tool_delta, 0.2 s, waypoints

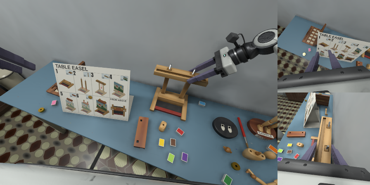R 261 365 401, -60 77 22, 35 0 94, 61. L -416 246 315, 5 88 48, 98 -14 17, 40. Base. Camera 607, 0 78 63, 100 0 0

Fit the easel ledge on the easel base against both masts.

R483500520500500501490 L500500501501501500500
